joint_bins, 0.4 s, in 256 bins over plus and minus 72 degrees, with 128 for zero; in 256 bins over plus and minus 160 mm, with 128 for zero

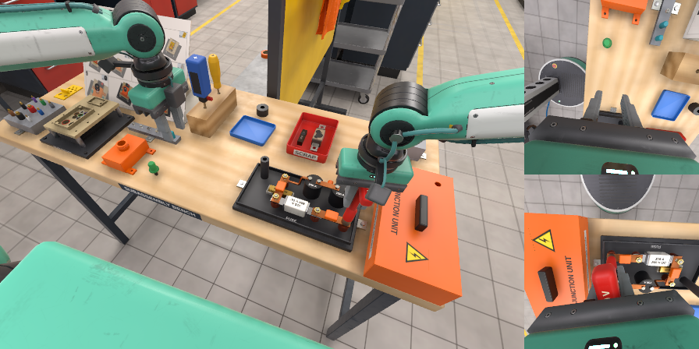R joints 117 24 -117 119 -75 65 77, 455 -59 119, 0 0 -100, -16 99 0, 21. L joints 123 68 -119 119 102 -86 -47, 482 355 170, 0 0 -100, 100 -7 0, 34. Torso joints 657. Base. Camera 128 26 543, 60 21 -77, 32 -95 0

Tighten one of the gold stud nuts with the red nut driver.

136 125 119 129 134 119 215 0 128 128 128 128 128 128 128 79 128 128 128 128
